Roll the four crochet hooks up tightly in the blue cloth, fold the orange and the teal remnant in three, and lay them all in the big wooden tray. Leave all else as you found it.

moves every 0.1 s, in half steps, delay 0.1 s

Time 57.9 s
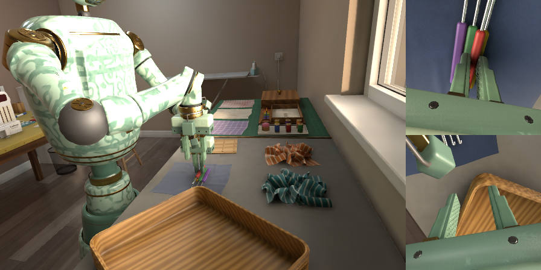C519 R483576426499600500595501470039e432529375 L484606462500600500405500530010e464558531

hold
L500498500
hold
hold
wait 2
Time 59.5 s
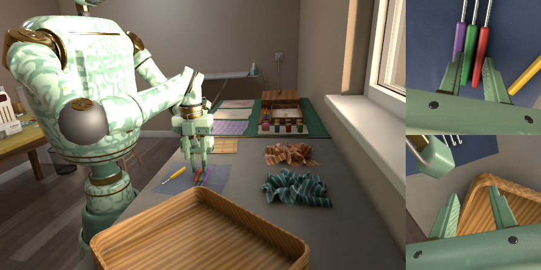C519 R483577426500600500595500470039e432529375 L484605462500600500405500530026e464558531

R514538508 L505468504502498499500
R517542513499498498500 L510474508
R520542513 L524488520
R521538515502500499496 L539498532
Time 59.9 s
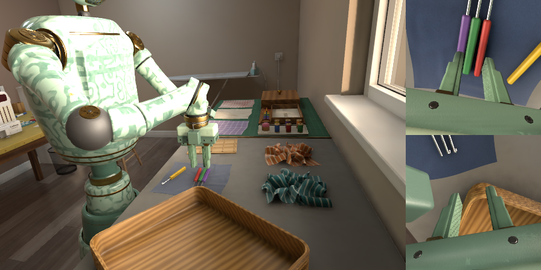C519 R486585428500600500596500471033e432533379 L486599463500600501404500529026e467556532

R521534515 L554502544
R520532513499500498500 L561504549
R519532512 L562506546
R516534511499500498497 L559508541
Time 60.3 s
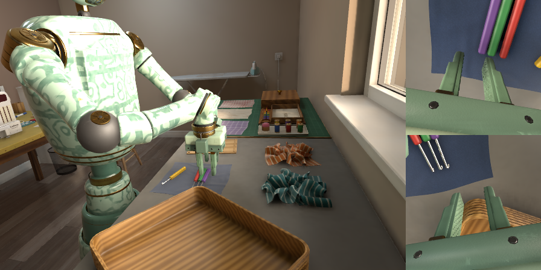C519 R491593431500600500596500471029e434537385 L498600473500600501404500529026e470554538

R513538506 L549510528
R511540502 L536512513
R509542499 L523520502
R507540500 L513526499
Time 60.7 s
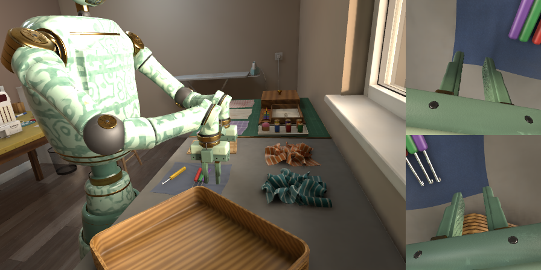C519 R494601432500600500596500471026e435541390 L508603477500600501404500529026e472552540

R504532500 L506524498
R500524500 L503518498
R499512498 L502510499
hold
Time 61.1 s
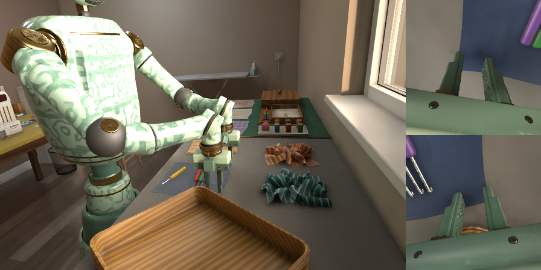C519 R495608432500600500596500471026e435543393 L509608477500600501404500529026e472552539

R500498500
L498500501
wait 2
L497480502
L490464504497502499503
